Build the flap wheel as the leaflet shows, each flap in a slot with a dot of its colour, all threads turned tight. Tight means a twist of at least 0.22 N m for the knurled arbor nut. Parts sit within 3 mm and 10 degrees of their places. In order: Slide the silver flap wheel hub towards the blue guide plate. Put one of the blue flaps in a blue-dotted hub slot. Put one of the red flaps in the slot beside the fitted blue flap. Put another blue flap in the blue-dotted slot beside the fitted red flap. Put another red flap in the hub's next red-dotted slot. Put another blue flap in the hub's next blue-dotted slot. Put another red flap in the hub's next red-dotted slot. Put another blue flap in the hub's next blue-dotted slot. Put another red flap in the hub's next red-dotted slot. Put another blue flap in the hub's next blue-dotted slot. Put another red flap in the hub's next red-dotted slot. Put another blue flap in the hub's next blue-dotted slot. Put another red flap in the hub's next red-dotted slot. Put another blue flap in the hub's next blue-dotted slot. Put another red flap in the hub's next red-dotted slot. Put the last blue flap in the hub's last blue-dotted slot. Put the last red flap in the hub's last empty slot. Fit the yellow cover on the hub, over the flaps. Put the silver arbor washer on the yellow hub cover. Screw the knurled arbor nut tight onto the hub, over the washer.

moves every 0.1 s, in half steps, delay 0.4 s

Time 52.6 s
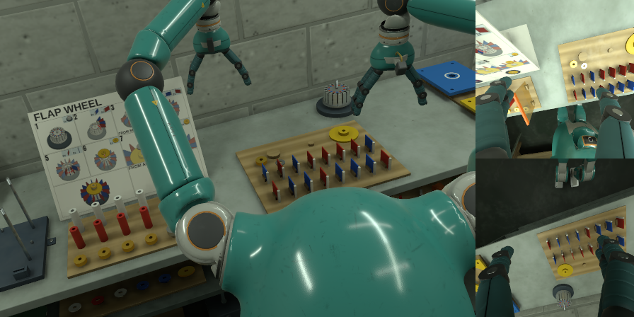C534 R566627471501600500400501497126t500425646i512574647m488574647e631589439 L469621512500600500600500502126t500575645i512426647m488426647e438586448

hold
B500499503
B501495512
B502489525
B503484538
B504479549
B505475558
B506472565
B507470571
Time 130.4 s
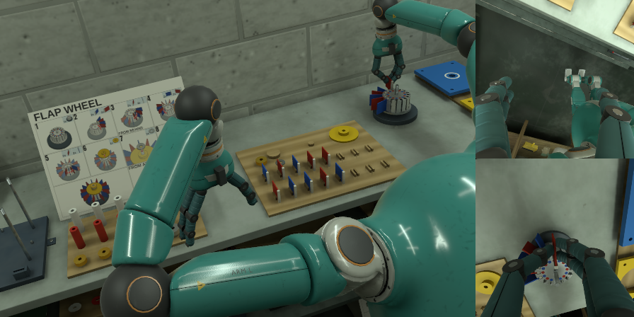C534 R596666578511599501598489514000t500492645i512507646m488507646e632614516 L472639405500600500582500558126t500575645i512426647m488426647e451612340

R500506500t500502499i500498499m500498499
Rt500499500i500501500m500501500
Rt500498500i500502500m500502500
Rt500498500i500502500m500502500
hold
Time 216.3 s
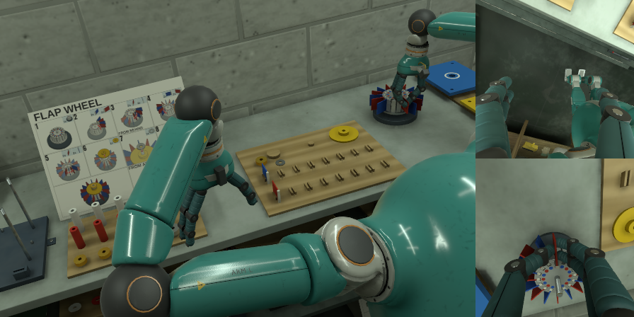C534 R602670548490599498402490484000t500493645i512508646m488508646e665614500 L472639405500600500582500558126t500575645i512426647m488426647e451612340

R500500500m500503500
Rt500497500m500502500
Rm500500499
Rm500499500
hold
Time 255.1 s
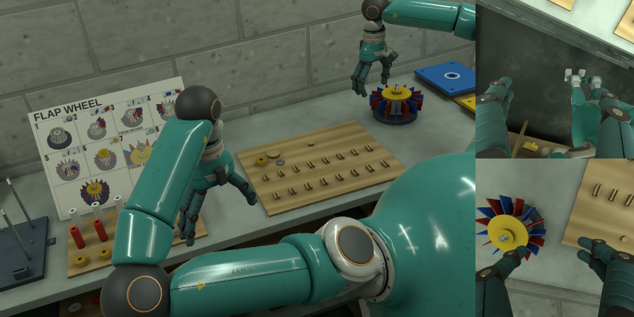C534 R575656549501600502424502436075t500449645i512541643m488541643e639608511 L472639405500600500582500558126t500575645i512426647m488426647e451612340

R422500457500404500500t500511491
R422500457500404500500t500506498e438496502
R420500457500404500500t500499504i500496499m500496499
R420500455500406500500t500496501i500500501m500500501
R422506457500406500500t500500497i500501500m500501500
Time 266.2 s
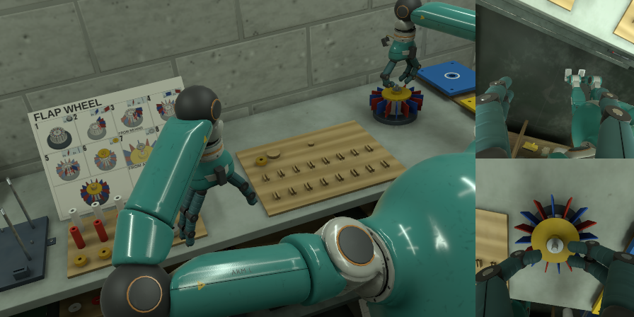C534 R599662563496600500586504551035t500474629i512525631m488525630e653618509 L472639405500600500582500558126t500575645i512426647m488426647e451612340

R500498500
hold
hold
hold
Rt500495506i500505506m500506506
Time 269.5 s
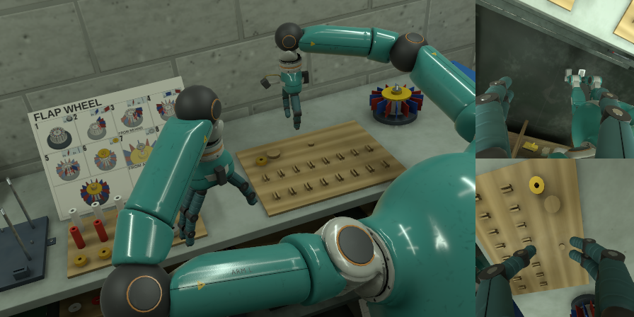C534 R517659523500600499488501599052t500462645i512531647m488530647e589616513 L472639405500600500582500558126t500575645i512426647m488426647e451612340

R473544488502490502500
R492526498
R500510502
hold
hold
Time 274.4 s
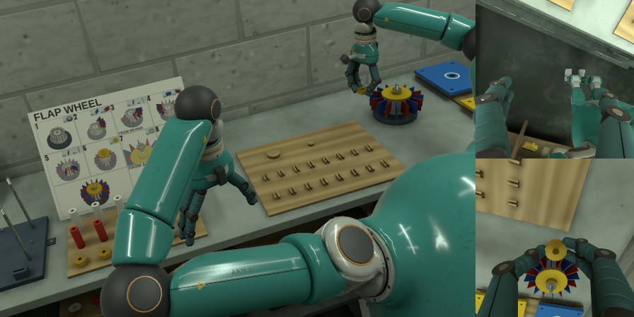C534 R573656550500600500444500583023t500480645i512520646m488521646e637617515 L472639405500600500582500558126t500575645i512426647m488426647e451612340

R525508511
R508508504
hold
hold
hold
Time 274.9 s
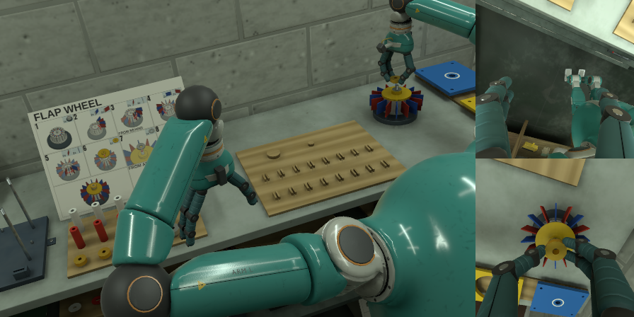C534 R598657562500600500442500581023t500480645i512520646m488521646e649618511 L472639405500600500582500558126t500575645i512426647m488426647e451612340

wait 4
R498502500502500500500
R498502500504500500500
R498504500504500500500
R500504500
R502506500
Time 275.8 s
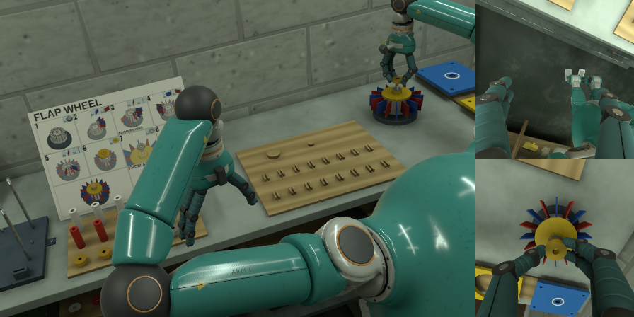C534 R599658562500600500442500581023t500480645i512520646m488521646e650618511 L472639405500600500582500558126t500575645i512426647m488426647e451612340

R500506500
R500508500
R500508500
hold
hold
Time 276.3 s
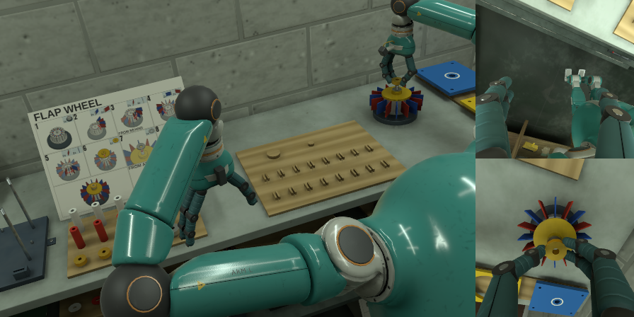C534 R599659562500600502442498581023t500480645i512520646m488521646e651619510 L472639405500600500582500558126t500575645i512426647m488426647e451612340

hold
R500504500
R500508500
R500508500
hold
hold
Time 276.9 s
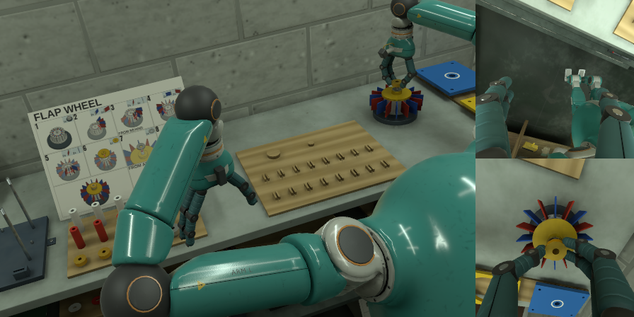C534 R599661562500600502442499581023t500480645i512520646m488521646e651619510 L472639405500600500582500558126t500575645i512426647m488426647e451612340

R500502500500532500500
R500502500500566500500
R500502500500592500500e498492498
R502502500500608502500
R502502500500616502500
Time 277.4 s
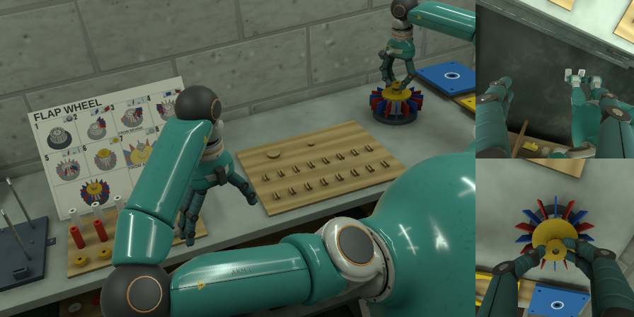C534 R599662562500600502442498581023t500480645i512519646m488521646e651619510 L472639405500600500582500558126t500575645i512426647m488426647e451612340

R502502500498616500500
R504502498498616500500
R504502496500618500500
R506502496500618500500
R506502496498618500500e502494496
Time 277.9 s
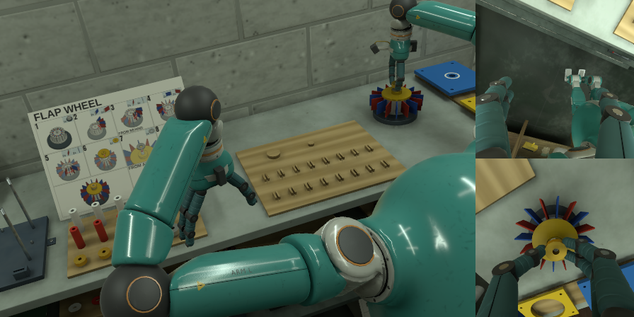C534 R598662563501600501523498597023t500480645i512519646m488521646e651618510 L472639405500600500582500558126t500575645i512426647m488426647e451612340

R504502494498618500500
R504502492498616500500
R504502492498616500500
R502502492498618500500
R502502492498618500500
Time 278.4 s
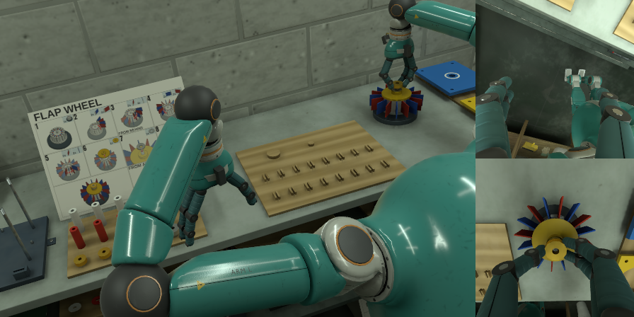C534 R598662563501600499597499524023t500479645i512519646m488520646e650618511 L471639405500600500582500558126t500575645i512426647m488426647e451612340

R500502492498616500500e508496492
R500502492500616500500i500491497e506492494
R498502492500616500500e506492494
R498502492498616502500
R498502494498616502500
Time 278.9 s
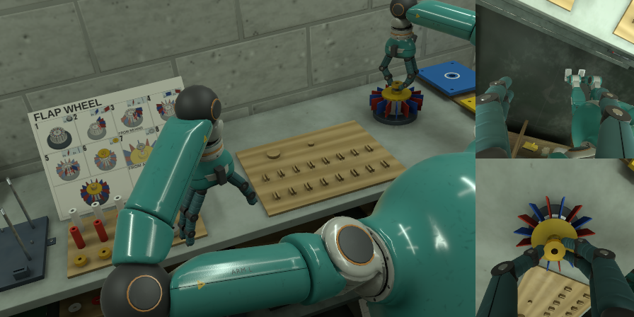C534 R599662563500600498566499425023t500478645i512518646m488518646e650618510 L472639405500600500582500558126t500575645i512426647m488426647e451612340

R498502494498616502500
R498502494498618502500
R496502496498618502500
R498502496498616502500i500493498m500490497
R498502496498616500500
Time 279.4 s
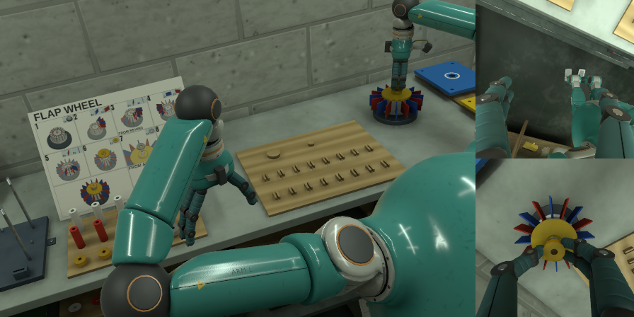C534 R599662563498600500474499403023t500477645i512517645m488518646e651617509 L472639405500600500582500558126t500575645i512426647m488426647e451612340

R498502498498614500500e498492498
R498502498500600502500
R498502498500580502500
R498502498500546500500
Ri500490497m500488495
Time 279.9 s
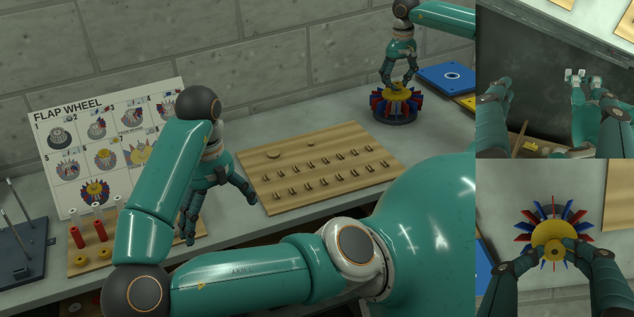C534 R599662563499600501401499490023t500478645i512518646m488519646e652617509 L472639405500600500582500558126t500575645i512426647m488426647e451612340

hold
hold
Rt500508497i500495498m500494498
Rt500499500i500499500m500500501
Rt500498500i500501500m500501500
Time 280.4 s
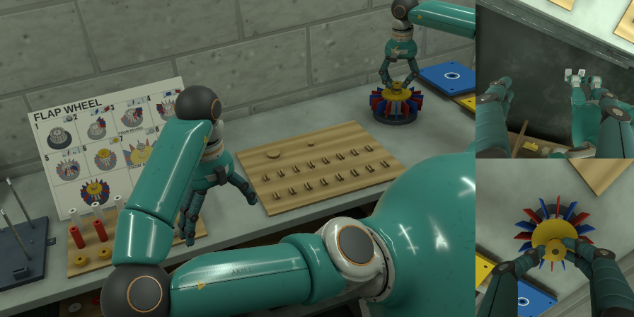C534 R599662563500600502412499547023t500479645i512519646m488520647e652616509 L472639405500600500582500558126t500575645i512426647m488426647e451612340

Rt500497500i500503500m500502500
Rt500497500i500504500m500504500
Rm500503500
Rt500499500
R500500500i500502500m500501500
R500500500500482500500i500502500
R500500500500452500500t500499500
R500500500500422500500
R500500500500400500500
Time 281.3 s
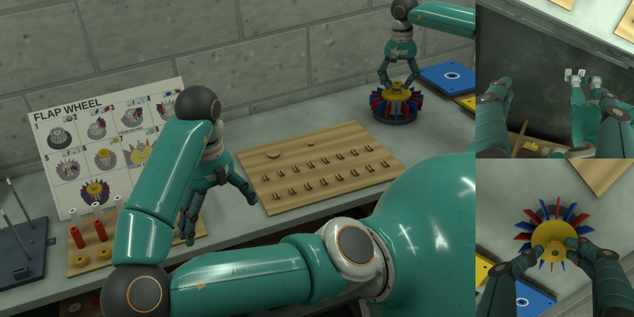C534 R599663562500600502412499547033t500474645i512523646m488525647e652616509 L472639405500600500582500558126t500575645i512426647m488426647e451612340

R502500500500388498500
R502500500500384498500e496496502
R500500500500382498500
R498498500500382498500
R500500500500382498500
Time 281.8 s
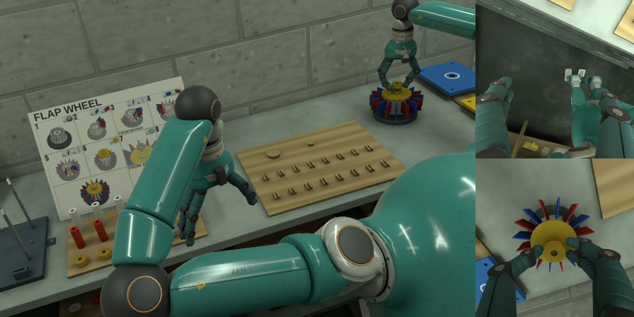C534 R599663562498600501400498495035t500473645i512525646m488525647e652617509 L472639405500600500582500558126t500575645i512426647m488426647e451612340

R498500500500382498500
R500500500500382498500
R500500500500382500500
R500500500500382500500e498496500
R500500500502382500500
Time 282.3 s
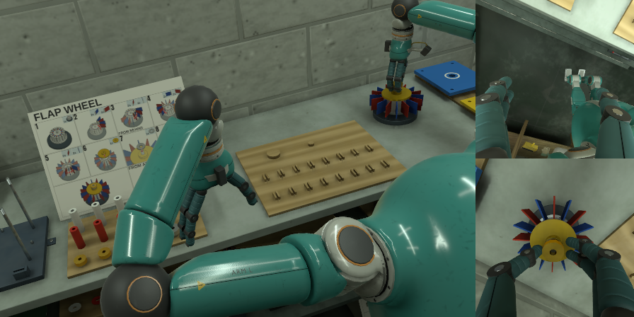C534 R599662562499600500459499409035t500473645i512525646m488525647e651617510 L472639405500600500582500558126t500575645i512426647m488426647e451612340

R500498498502382500500
R502500498500382498500
R502500500500382498500
R500500500500382500500
R500500500500384500500
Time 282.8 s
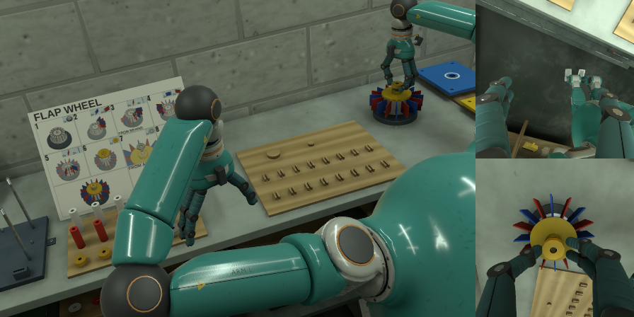C534 R599662562500600499563499422035t500473645i512525646m488525647e651617510 L472639405500600500582500558126t500575645i512426647m488426647e451612340

R500500500502384500500e502496498
R500498500502382500500
R500498500500382500500
R500500500500382500500
R500500500500382500500
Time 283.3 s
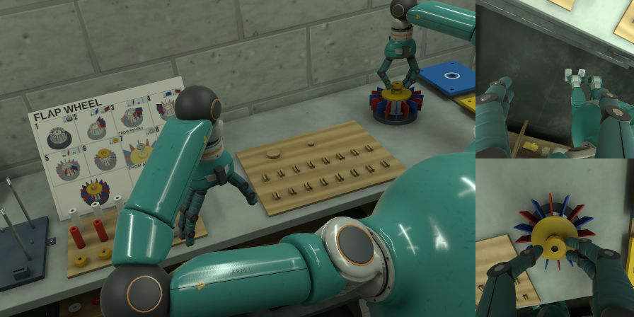C534 R599662562501600499598500521035t500473645i512525646m488525647e651619510 L472639405500600500582500558126t500575645i512426647m488426647e451612340

R500500498500382498500
R500500498500382498500e500500500
R500500500500392500500t500502500i500499500m500498500
R500498500500408500500t500505499i500496499m500495499
R500500500500436500500t500509498i500493499m500492498
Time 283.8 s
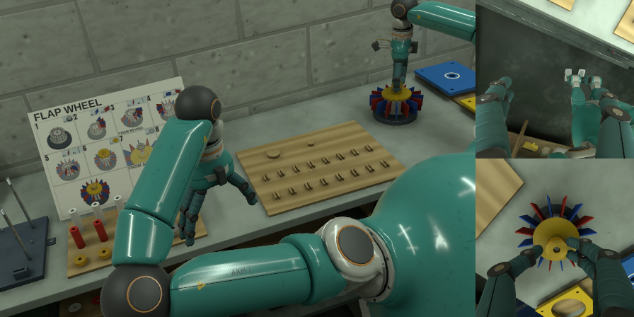C534 R599662562500600500526500597035t500473645i512525646m488525647e651619510 L472639405500600500582500558126t500575645i512426647m488426647e451612340

R500500500500470500500t500513495i500490497m500488496
Rt500512495i500491497m500488496
Rt500510497i500491498m500488497
R500498498500518500500t500507499i500494499m500490498
R500498498500548500500
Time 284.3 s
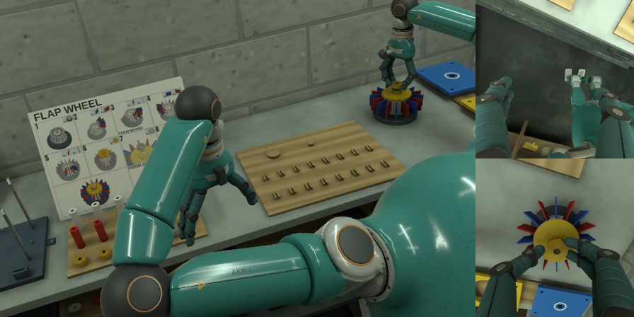C534 R599662562500600500441500581028t500478644i512522646m488523647e651619510 L472639405500600500582500558126t500575645i512426647m488426647e451612340

R500500498500578500500t500509497i500493498m500489497e500494498
R500500498498602500500t500510496i500491497m500487496
R500500498498616500500t500512496i500490497m500486496
R502500498500620500500
R502500498500620500500t500511496
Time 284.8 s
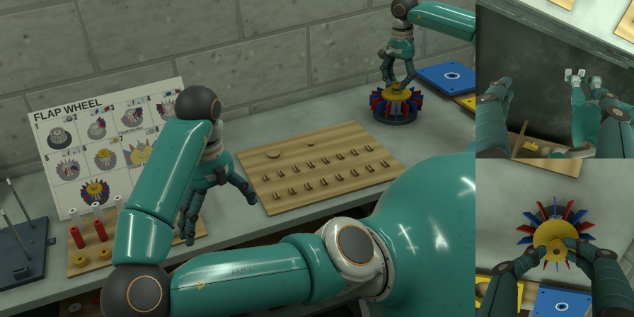C534 R599662562500600500451500587024t500480644i512520646m488522647e651620510 L472639405500600500582500558126t500575645i512426647m488426647e451612340

R502500498500620502500e502490496
R504500498498620502500
R504500496498620500500
R502500496498620500500
R502500494500620500500
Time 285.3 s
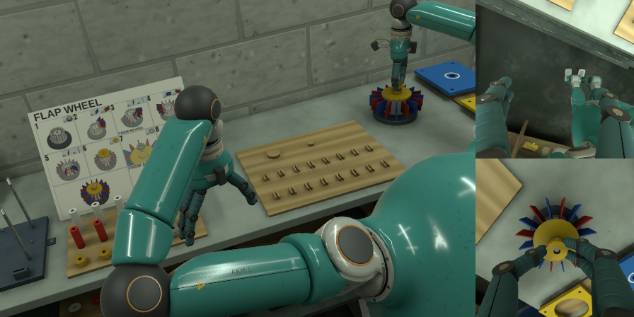C534 R598662562500600500549500587024t500481644i512520646m488522647e651619510 L472639405500600500582500558126t500575645i512426647m488426647e451612340

R502500494500620500500
R502500494498618502500
R500500494498618502500
R500500494498620502500t500514495i500493498m500489497e502492496
R498500494500620500500
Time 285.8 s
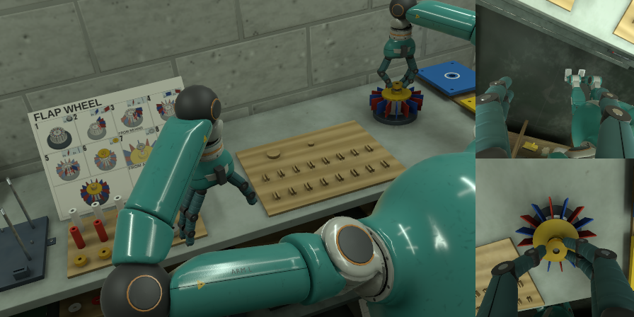C534 R598662563500600501600500495024t500479644i512519646m488521646e650618510 L472639405500600500582500558126t500575645i512426647m488426647e451612340

R498500494500620500500
R498500494498618502500
R498500494498618502500
R498500496498620502500
R498500496500620502500e500494500
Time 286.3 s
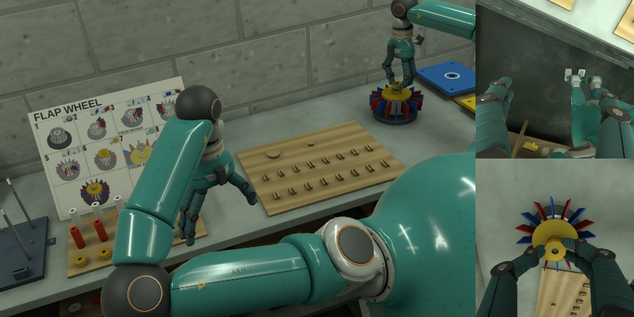C534 R599662563500600501541501409024t500478645i512518645m488520646e651617510 L472639405500600500582500558126t500575645i512426647m488426647e451612340

R498500496500620500500
R498502496498618500500
R498500496498618502500
R498500496500620502500
R498500496500610500500e500490496
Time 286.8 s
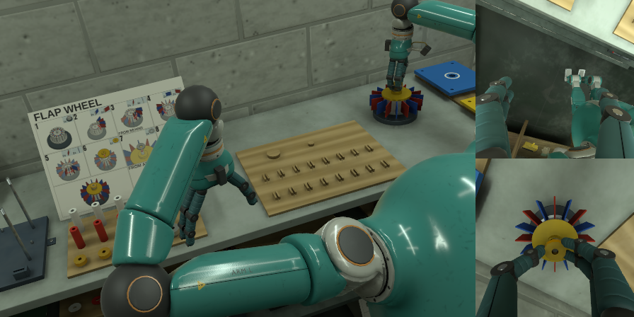C534 R599662563500600500437500423024t500478645i512518645m488520647e651617510 L472639405500600500582500558126t500575645i512426647m488426647e451612340

R500500498500594500500
R500500498500566502500
R500500498500532502500
Rt500512496i500494498m500489496
Rt500513495i500493498m500488496
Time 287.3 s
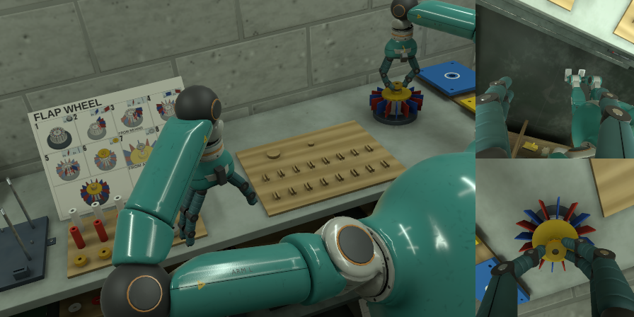C534 R599662562500600500402500518023t500479645i512518646m488521647e651616509 L472639405500600500582500558126t500575645i512426647m488426647e451612340

Rm500487495
Rt500507498i500496499m500493498
Rt500499500i500499500m500500501
Rt500498500i500501500m500501500
Rt500497500i500503500m500502500
Rt500497500i500503500m500503500
Rt500498500m500502500
Ri500502500m500502500
Rt500499500i500502500m500501499
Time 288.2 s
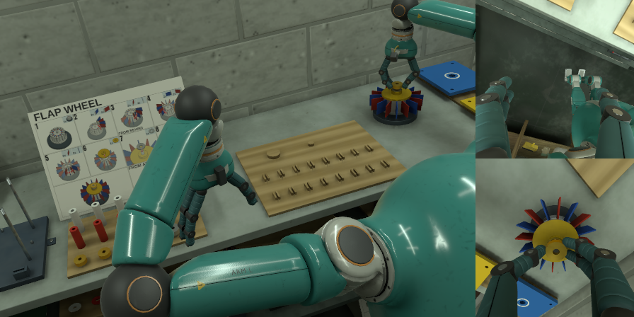C534 R599662562500600500412500547027t500478645i512520646m488523647e651616509 L472639405500600500582500558126t500575645i512426647m488426647e451612340

R500500500500482500500i500502500
R500500500500452500500t500499500
R500500500500422498500t500499501i500501500
R500500500500400498500
R500500500500388500500
R500500500500384500500
R500502500500382498500
